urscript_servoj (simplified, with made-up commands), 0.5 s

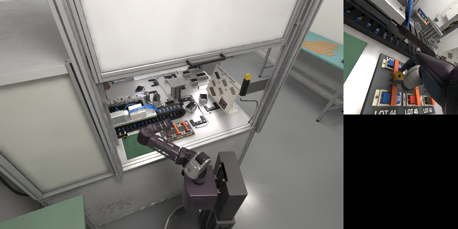R joints 110 17 102 118 -63 -41 -62, 213 -580 64, 0 -1 -100, -4 -100 1, 10, tips 12 23 104, 13 55 105, 6 38 52, -9 36 47, -18 35 42. Torso joints 603. Base. Camera 200 480 1252, -2 -72 -69, -100 3 0
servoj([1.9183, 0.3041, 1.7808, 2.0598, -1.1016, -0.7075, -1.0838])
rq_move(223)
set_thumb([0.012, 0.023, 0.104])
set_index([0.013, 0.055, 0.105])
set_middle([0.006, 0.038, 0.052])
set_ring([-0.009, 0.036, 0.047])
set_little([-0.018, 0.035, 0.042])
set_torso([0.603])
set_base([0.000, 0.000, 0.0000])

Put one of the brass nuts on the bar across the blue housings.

servoj([1.9174, 0.3045, 1.7815, 2.0598, -1.1003, -0.7079, -1.0844])
rq_move(180)
set_thumb([0.012, 0.014, 0.104])
set_index([0.012, 0.064, 0.105])
set_middle([0.006, 0.037, 0.057])
set_ring([-0.009, 0.035, 0.052])
set_little([-0.018, 0.034, 0.046])
set_base([0.000, 0.000, -0.0002])
